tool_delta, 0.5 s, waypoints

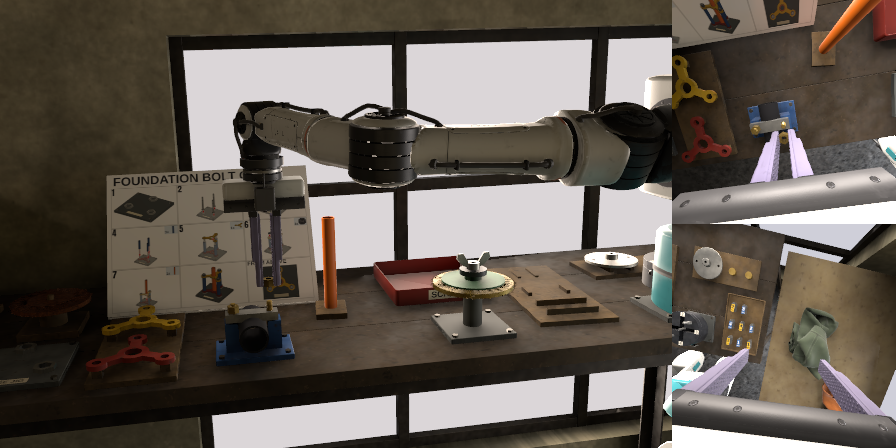R 997 148 1331, 0 100 0, 97 0 23, 128. L -123 337 1078, 0 100 0, 99 0 15, 16. Base. Camera 471, -1 22 97, 100 3 0

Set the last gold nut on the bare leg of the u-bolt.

R500500500 L510500524500500500484 B500500500
